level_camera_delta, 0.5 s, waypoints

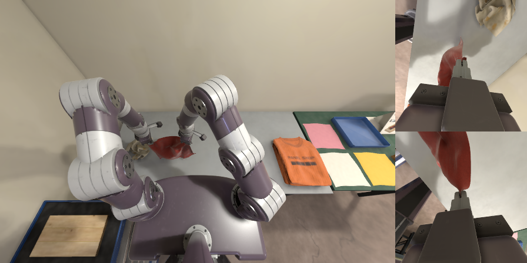R -51 679 360, 0 100 5, 25 -5 97, 4. L -273 679 359, -2 100 7, -31 -7 95, 2. Base. Head 0 57. Camera 1788, 0 84 54, 100 0 0

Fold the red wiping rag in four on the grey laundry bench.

R574436530509474497502 L562435534508530501498 B500500500
